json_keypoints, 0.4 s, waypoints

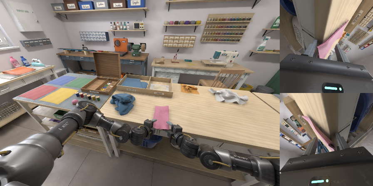R 574 -78 875, 79 41 -46, -50 0 -86, 60. L 574 14 875, 79 -40 -46, 50 0 87, 60. Base. Camera 136 20 1450, 80 19 -57, 23 -97 0
{"right": {"points": [479.6, -127.3, 930.2, 594.3, -78.0, 909.6, 554.0, -78.1, 840.5]}, "left": {"points": [479.4, 62.5, 929.5, 594.4, 14.0, 909.3, 554.3, 13.9, 839.9]}, "base": [0.0, 0.0, 0.000]}

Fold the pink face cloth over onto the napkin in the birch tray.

{"right": {"points": [479.6, -127.0, 939.4, 594.3, -77.7, 918.8, 554.0, -77.7, 849.7]}, "left": {"points": [479.5, 62.5, 938.4, 594.6, 13.9, 918.1, 554.4, 13.9, 848.8]}}
